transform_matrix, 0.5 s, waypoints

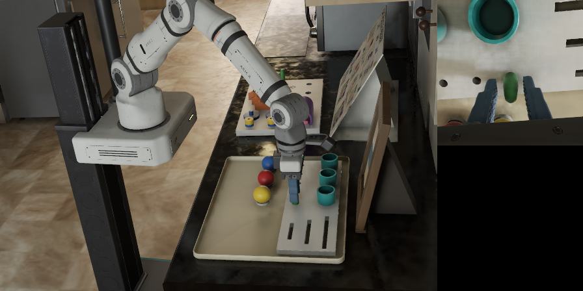R 587 -336 46, -1 0 -100, 8 -100 0, 30. Base. Camera 871 -1665 939, -29 83 -48, 96 27 -11
matrix: 0.997 0.081 -0.006 0.587 0.081 -0.997 0.000 -0.336 -0.006 -0.001 -1.000 0.046; gripper: 0.030
base: 0.000 0.000 0.000

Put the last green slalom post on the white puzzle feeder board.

matrix: 0.997 0.081 -0.005 0.588 0.081 -0.997 0.000 -0.336 -0.005 0.000 -1.000 0.034
